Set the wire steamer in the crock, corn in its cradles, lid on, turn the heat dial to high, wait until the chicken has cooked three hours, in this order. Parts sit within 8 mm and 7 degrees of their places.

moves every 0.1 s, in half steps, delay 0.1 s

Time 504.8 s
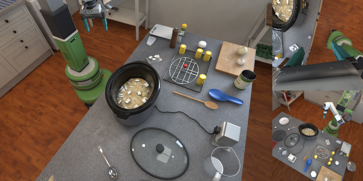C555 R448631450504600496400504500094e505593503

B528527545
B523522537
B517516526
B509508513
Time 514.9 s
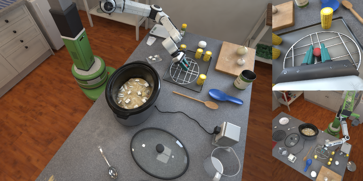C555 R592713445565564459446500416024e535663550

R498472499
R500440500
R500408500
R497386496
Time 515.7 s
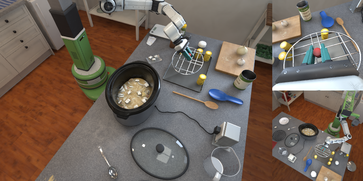C555 R590686444565564459446500416024e539646549

R445402428500496500500
R434418418500496500500
R423434412500496500500
R415452411501496498500
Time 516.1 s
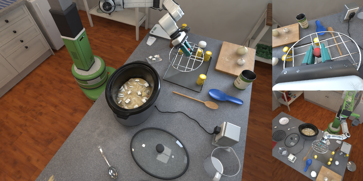C555 R579662429566564460448500414024e540634535

R407470409501496498500
R399484412500496500500e478474397
R396492417498496499500e471480396
R393496420498496499500e464484397
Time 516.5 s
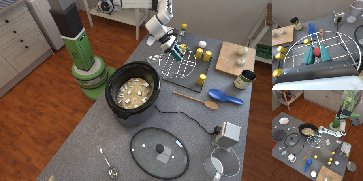C555 R559655410567564463451500413024e537627513

R388500424500496500500
R385498429500496500500
R383498435500496500500
R380498440500496500500
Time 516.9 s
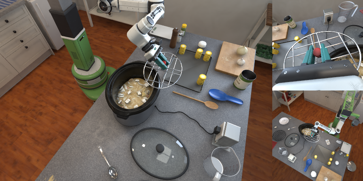C555 R536655394568564464454500411024e528624491

R377498446500496500500
R381504452500496500500
R390516461500496500500
R413526472
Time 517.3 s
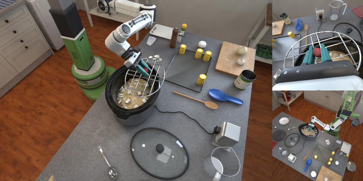C555 R511655382570564467457500410024e514624472

R444532483
R472526493
R490512497
hold
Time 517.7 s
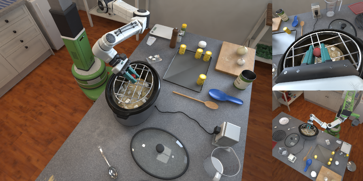C555 R498661378570564468458500409024e506627465

R500498500500498500500
hold
hold
R501518503500502500500e504502502
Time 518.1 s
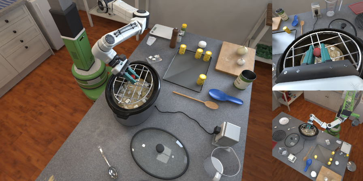C555 R498661378570564468459500409024e506627464

R501538503500504500500
R499554502
R499560502500502500500
R498560499
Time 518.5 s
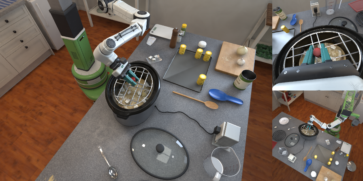C555 R498667378570564467457500410024e507630465

R500556500
R497542501
R499528502500500500522
R500514500
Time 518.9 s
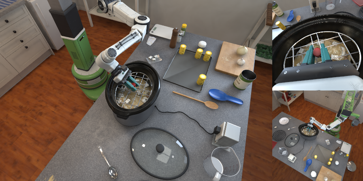C555 R498680378570564467457500410024e507637465

hold
hold
hold
hold
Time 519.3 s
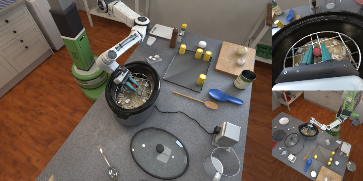C555 R498682378570564467457500410031e507638465

hold
hold
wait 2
R500480500
R500458500
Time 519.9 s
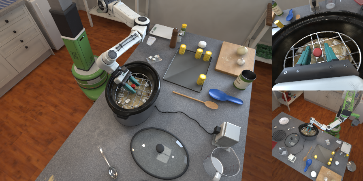C555 R498682378570564467457500410046e507638465

R499428502
R503412504
R523410512500496500500
R547424523500492500500
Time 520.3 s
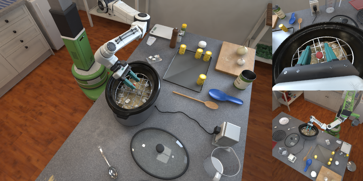C555 R498669379569564467457500410046e507631465

R576448545499486497500e539464542
R599470561499482497520e549466554
R611486573499478497500e555468568
R610496580499478497500e550462570
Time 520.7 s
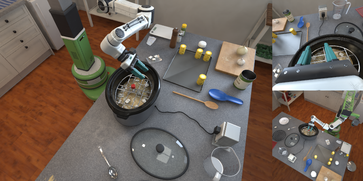C555 R513657387573563473465500406046e515623473

R606500587499478497500e548472573
R605498590501476498500e546484574
R598498594501476498500e538474575
R594498598499476497500e534468580
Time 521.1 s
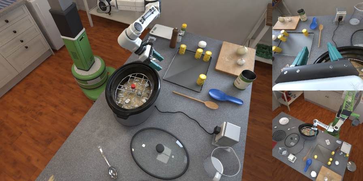C555 R536657404577561485481500402066e525618489

R589502605499476497500
R585506607501476498500
R579512611501476498500
R573516613501476498500
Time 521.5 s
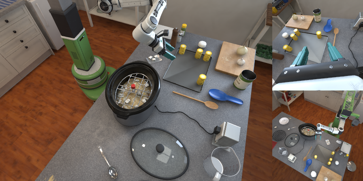C555 R555657426580560498498500400066e533614506

R567524616501476498500e521504584
R560532617502478496500e513490582
R555540619500478496500e506484577
R548548618501476498500e505500574
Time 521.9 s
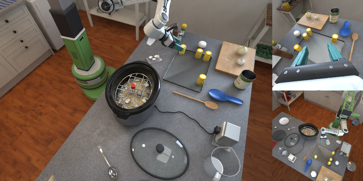C555 R569662450580559512514500401066e537614523

R541556614501478498500e506516572
R534566611501478498500
R528576606501480498500
R521588597501482498500
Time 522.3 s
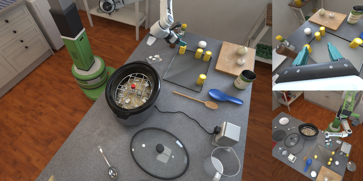C555 R578672471579557523528500404066e538617539

R513592580501484498500
R510588561501488498500
R505572538500492500500
R501552521
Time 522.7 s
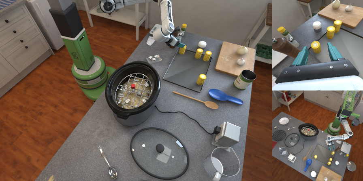C555 R582693491576556534540500409066e539628548

R499526506
hold
R500500500
hold
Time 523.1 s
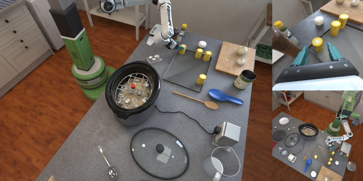C555 R583700494575556535542500409066e539632549

hold
R507508504
R517522506
R526536511e503516499
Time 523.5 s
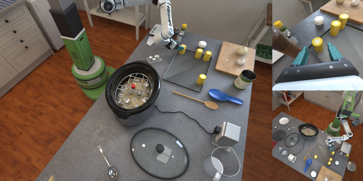C555 R583701494575556535542500409066e539633549

R530544515
R532546516
R530542515
R523534512
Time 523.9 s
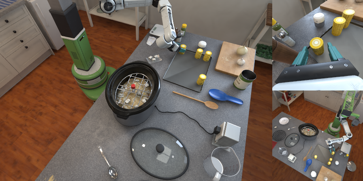C555 R589709497575556535542500409066e539637550

R516524508
R509512504
hold
R500500500
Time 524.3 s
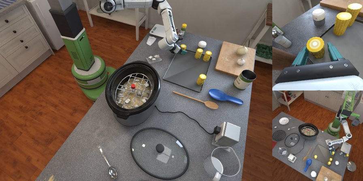C555 R593715499575556535542500409066e539640550

hold
hold
R499498502500500500474
hold
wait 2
